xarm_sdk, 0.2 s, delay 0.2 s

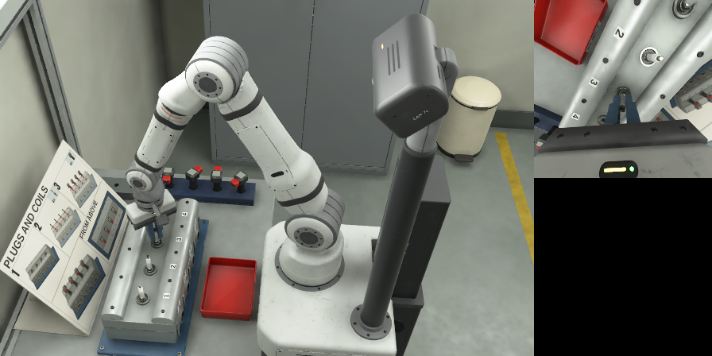R 450 -87 150, 0 0 -100, 80 60 0, 9. Base. Camera 131 856 1341, 3 -70 -71, -100 -7 2
arm.set_servo_cartesian([449.8, -87.0, 150.2, -179.9, 0.1, 127.0])
arm.set_gripper_position(71)
base.move(0.0, 0.0, 0.0)

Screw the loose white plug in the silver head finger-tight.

arm.set_servo_cartesian([450.7, -86.5, 150.9, -180.0, 0.1, 73.1])
arm.set_gripper_position(1)
base.move(0.1, 0.0, 0.0)
